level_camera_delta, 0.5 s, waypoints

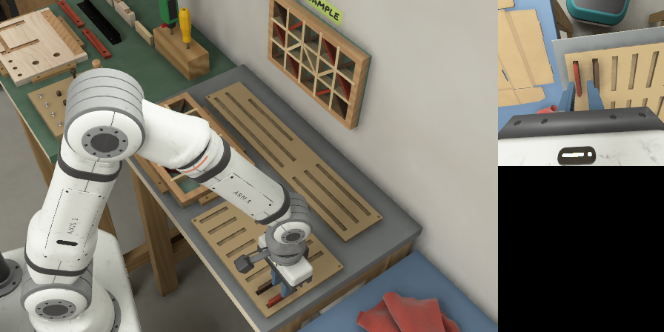R 68 1010 579, -1 100 0, -55 -1 83, 20. Camera 1049, 0 75 66, 100 0 0

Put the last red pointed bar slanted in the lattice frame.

R502504494499497500500
